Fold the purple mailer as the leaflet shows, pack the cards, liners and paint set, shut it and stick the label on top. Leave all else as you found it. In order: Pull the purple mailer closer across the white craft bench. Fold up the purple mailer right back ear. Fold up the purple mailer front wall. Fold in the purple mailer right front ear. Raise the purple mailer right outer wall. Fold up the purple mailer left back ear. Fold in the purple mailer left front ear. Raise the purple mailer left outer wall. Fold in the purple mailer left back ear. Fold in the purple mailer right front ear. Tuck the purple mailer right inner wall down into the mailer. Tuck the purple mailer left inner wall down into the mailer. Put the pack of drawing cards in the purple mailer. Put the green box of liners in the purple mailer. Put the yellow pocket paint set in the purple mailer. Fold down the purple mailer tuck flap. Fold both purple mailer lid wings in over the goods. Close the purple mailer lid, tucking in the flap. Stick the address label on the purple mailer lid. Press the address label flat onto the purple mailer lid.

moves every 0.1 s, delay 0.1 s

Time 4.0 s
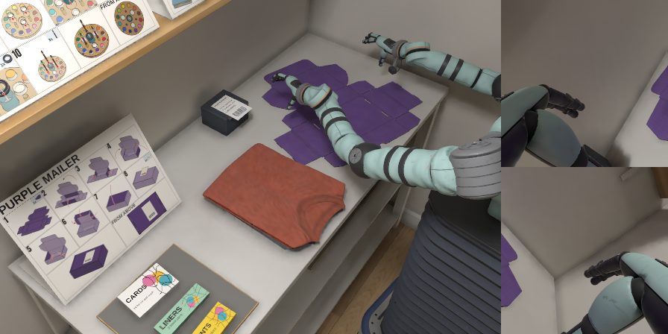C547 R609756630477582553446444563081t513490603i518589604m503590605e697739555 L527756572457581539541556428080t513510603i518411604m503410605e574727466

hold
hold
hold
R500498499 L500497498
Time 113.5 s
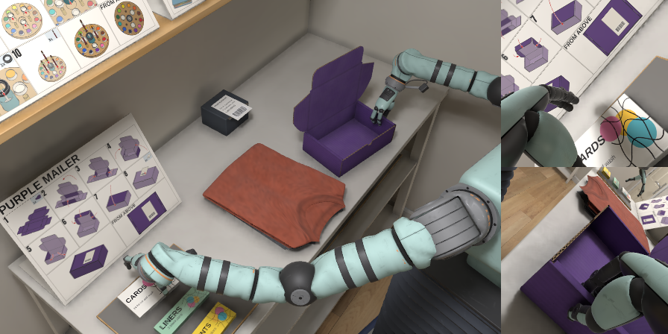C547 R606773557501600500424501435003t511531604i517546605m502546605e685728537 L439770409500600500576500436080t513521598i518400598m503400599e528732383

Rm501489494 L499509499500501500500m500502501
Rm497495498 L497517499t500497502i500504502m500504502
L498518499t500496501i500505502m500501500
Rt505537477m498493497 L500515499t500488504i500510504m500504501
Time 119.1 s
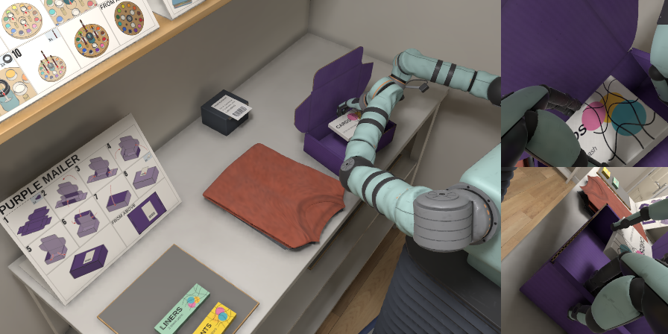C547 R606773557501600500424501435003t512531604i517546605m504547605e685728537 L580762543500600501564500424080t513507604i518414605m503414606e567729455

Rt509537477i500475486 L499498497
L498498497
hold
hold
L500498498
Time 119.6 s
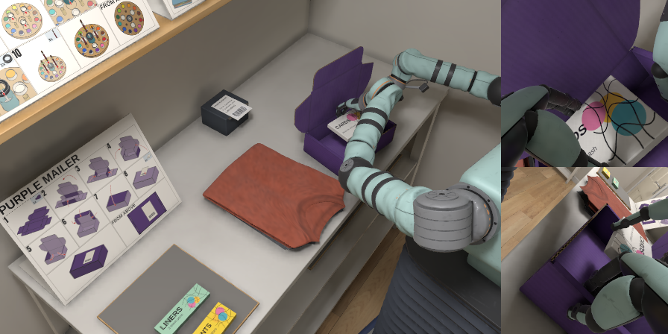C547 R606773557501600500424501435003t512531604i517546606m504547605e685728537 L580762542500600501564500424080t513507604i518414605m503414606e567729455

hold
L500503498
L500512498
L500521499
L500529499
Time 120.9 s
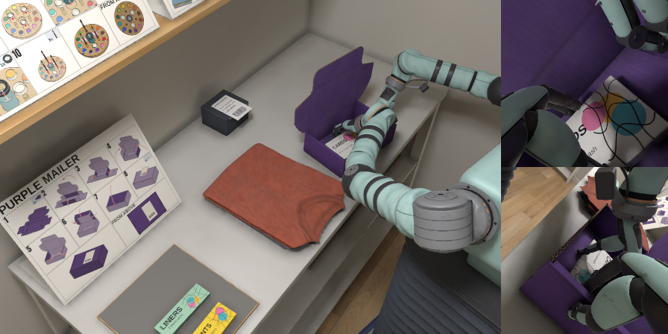C547 R606773557501600500424501435003t512531604i517546605m504547605e685728537 L580783542500600500565500424080t513509604i518413605m503413605e569733453

Lt500501500i500498500m500497500
Lt500501500i500499500m500497500
Lt500504498i500496498m500495498
Li500496497m500497498
Lt500503498i500497498
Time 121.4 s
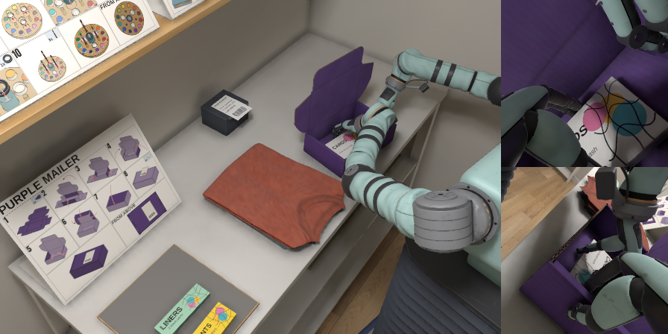C547 R606773557501600500424501435003t512531604i517546605m504547605e685728537 L580783542500600500565500424080t513511603i518410604m503410605e569733453

Lt500501499
L500494499m500499500
L500484499
L500473498t500501500m500499500
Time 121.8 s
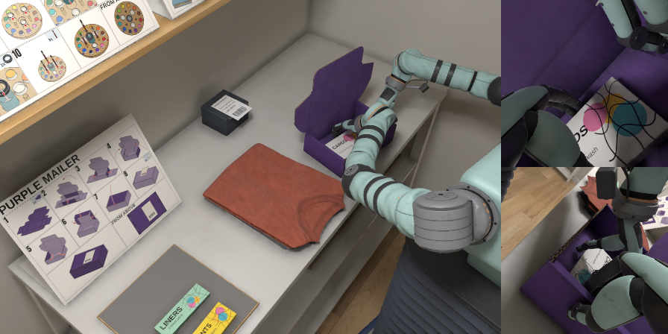C547 R606773557501600500424501435003t512531604i517546605m504547605e685728537 L580782542500600500565500424080t513514601i518407602m503408604e569733453

L500463498
L496458495
L490460486500499500500e484494497
L481471476t500499500
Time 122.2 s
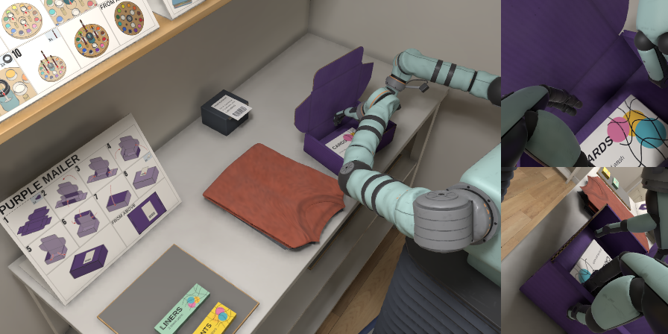C547 R606773557501600500424500435003t512531604i517546606m504547605e685728537 L579768542500600501564500424080t513515601i518407602m503407604e566731454

L473487466499499500500
L468498460499498500500t500498501m500501500
L466502458499498500500t500494502i500503501m500503501e471516465
L466502457499498500500t500499501i500501501m500501500e472512464
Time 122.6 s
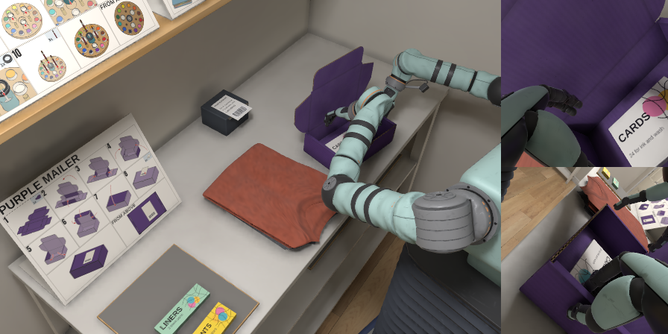C547 R606773557501600500424501435003t512531604i517546605m504547605e685728537 L569761528500600501566501425080t513514601i518407602m503407604e554736443

L467502458499498500500t500493502i500504502m500503501e475511462
L467502458499498500500t500501500i500499500m500501501e477508461
L466503458499498500500t500498500i500502500m500501500e478506459
L466503458499498500500t500493502i500505502m500503501e479503457
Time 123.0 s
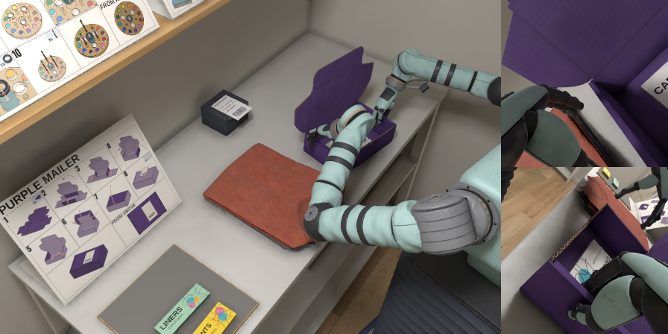C547 R606773557501600500424500435003t512531604i517546605m504547605e685728537 L554762510500600501568501427080t513509603i518410603m503410605e543741426

L466503458499498500500t500500501i500501501m500501500
L467503458499498500500t500493502i500505502m500503501
L467503457499498500500t500505499i500499500m500500501
L466502458499498500500t500502499i500501500m500501500
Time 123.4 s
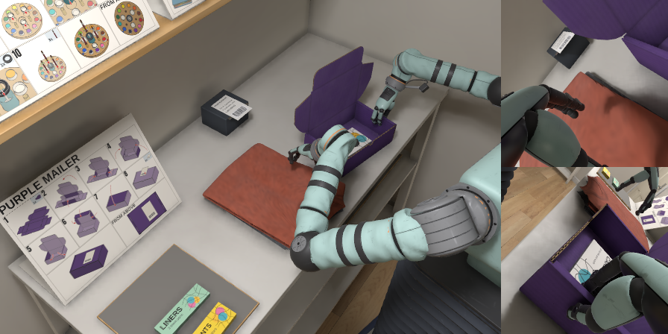C547 R606773557501600500424501435003t512531604i517546605m504547605e685728537 L539763492500600501570501428080t513507604i518412604m503411605e535741406

L466502459500498500500t500503499
L467502459500498500500i500501500m500501499
L468502458499498500500m500501500
L467502458499498500500t500499501i500501501m500501500
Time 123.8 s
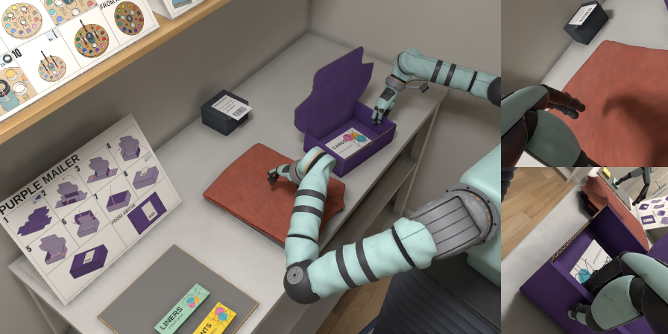C547 R606773557501600500424501435003t513531604i517546605m504547605e685728537 L524764474500600501572501430080t513508604i518413605m503413605e530737384

L467501459
L467501459500498500500t500498501i500502501m500502500
L468502459
L468502459500498500500t500497501i500501500m500501500
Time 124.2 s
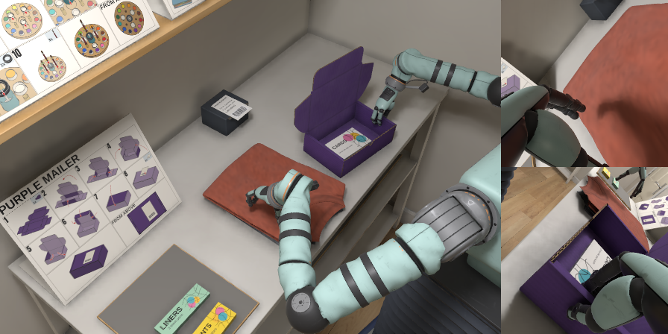C547 R606773557501600500424501435003t513531604i517546605m504547605e685728537 L510766455500600501573500432080t513508604i518414605m503414605e531729365

L467502459500498501500t500492502i500504501m500502501
L468502459499498501500t500498500i500502500m500502500
L468501459499498500500t500494501i500501500m500503500
L467501459500498500500t500503499i500495499m500501500
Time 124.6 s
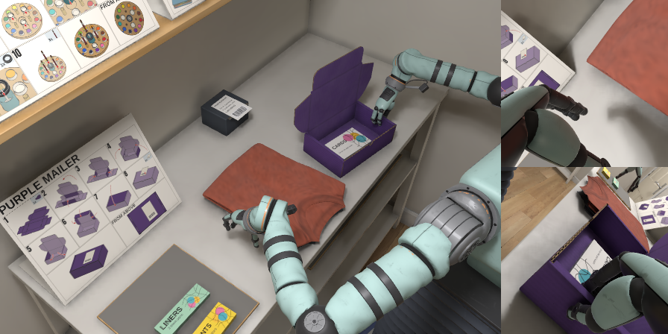C547 R606773557501600500424501435003t513531604i517546605m504547605e685728537 L495767437500600500575500434072t513502606i517420607m503416606e534719350

L468502459500498501500t499500500i500496499m500501500
L468502459500498501500t500491501i500501500m500504500e507492488
L468501460500498500500t500500499i500499499m500501500e505495492
L469501460499498500500t500501499i500499499m500501500
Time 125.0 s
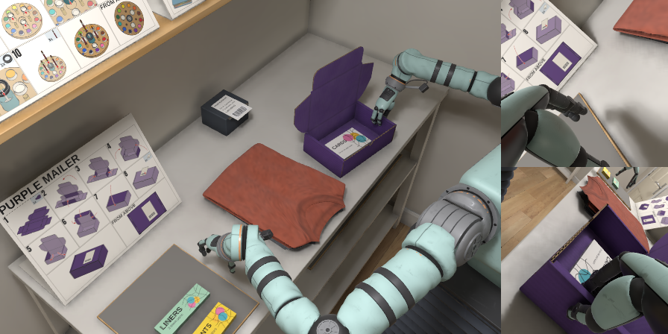C547 R606773557501600500424501435003t513531604i517546605m504547605e684728537 L480768419500600501577501436070t513501606i517419607m503418605e538713342

L470501461499498501500i500496498
L472501464t500502499i500496498m500501500
L474501467500498500500i501496498
L480500474i501496498
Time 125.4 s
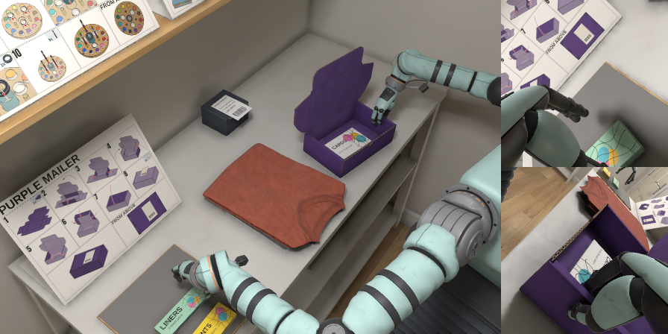C547 R606773557501600500424501435003t513531604i517546605m504547605e684728537 L468769404500600501578500438069t513502605i517422607m503419605e539711340

L491499487t500495501i500495499m500502500
Lt500500501i500493498m500501500
Lt500501500i500497498m500499500
Li500499499m500499500
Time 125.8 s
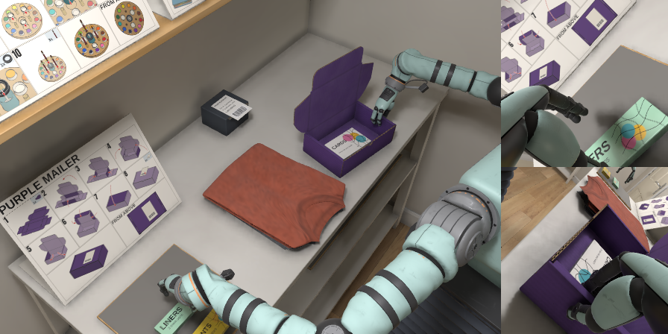C547 R606773557501600500424501435003t513531604i517546606m504547605e684728537 L461770395501600501579500439067t513499605i517418607m503421605e539712341

Li500499499
hold
L502498501i500497498
Lt500498501i500494499m500501500
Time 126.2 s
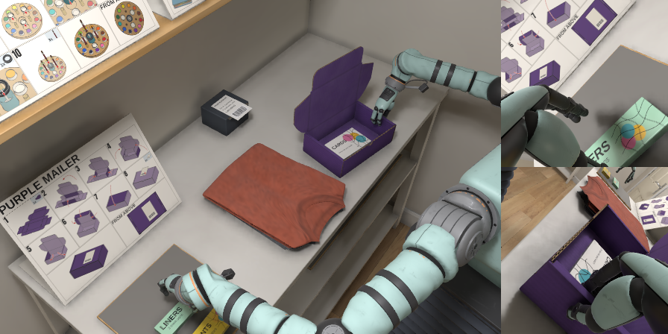C547 R606773557501600500424501435003t513531604i517546606m504547605e684728537 L461770395500600500579500439069t513502604i517421607m503420605e539712341

Lt500489501i500499500m500504500
L502498500t501480500i500506501m500507500
Lt501473498i500514502m500509499
Rt509537476i499475486m500490495 L502499500t500507499i500495499m500498500
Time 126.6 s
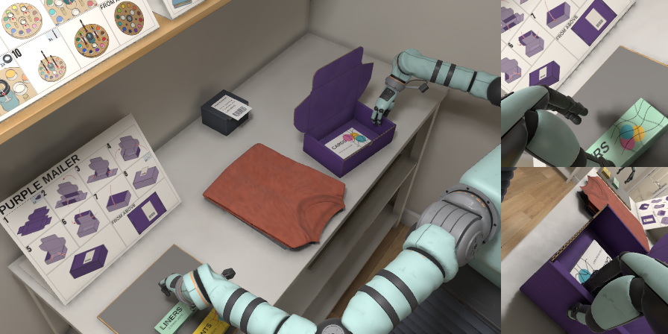C547 R606773557501600500424501435003t513531604i517546606m504547605e684728537 L461770396500600500579500439053t513489605i517422607m504424605e539712341

L501507499i500494497
L500517498499500501500t499513500i500499498m500500501
L500519498t500506499i500503498m500500499
L501517498t500500499i500498500m500502500
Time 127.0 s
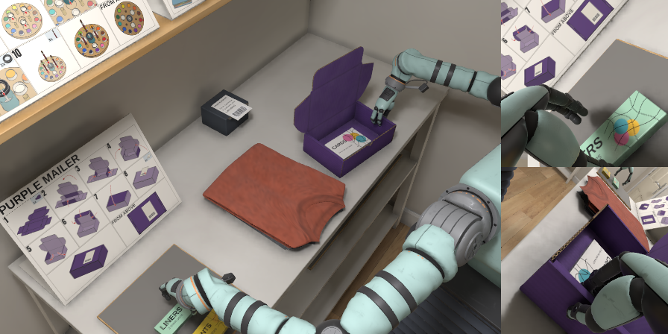C547 R606773557501600500424501435003t513531604i518546606m503547605e684728537 L461775395500600500579500439060t513496605i517422606m503424606e539715342

L501514499i500501500m500501500
L501511500t500497500
L502506500t500491501i500508500m500503500
L502501500t500500501i500501500m500501500
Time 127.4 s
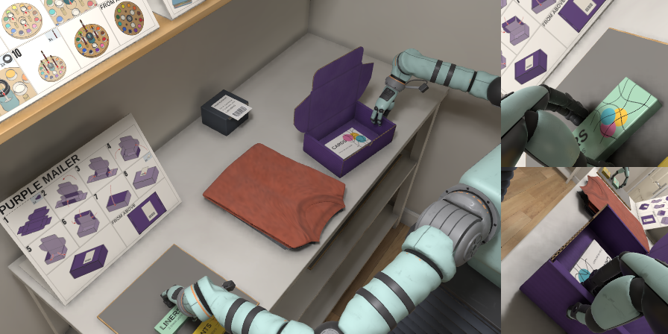C547 R606773557501600500424501435003t513531604i518546606m503547605e684728537 L461782395500600500579500439058t513495604i517424606m503426605e540720343

L502500499500501500500t500502500i501501500
Lt500500499m500502500
Lt500494500i500506500m500508500
Lt500489500i500510500m500512500
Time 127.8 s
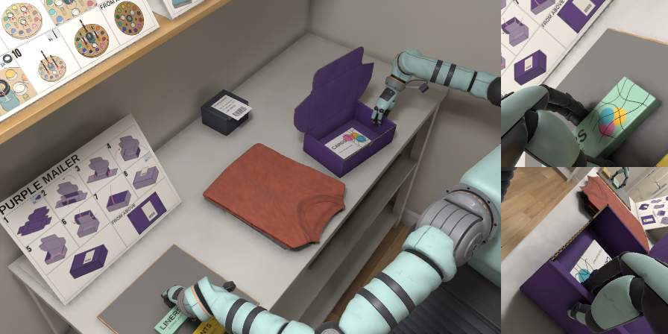C547 R606773557501600500424501435003t513531604i518546606m503547605e684728537 L461782395499600500579500438054t513493604i518426606m503426605e540720344

Lt500495500
Lt500496500i500509500m500505500
L501501500t500502500i500505500m500499500
Lt500494499i500504499m500502499
Lt501478496i500513497m500508498
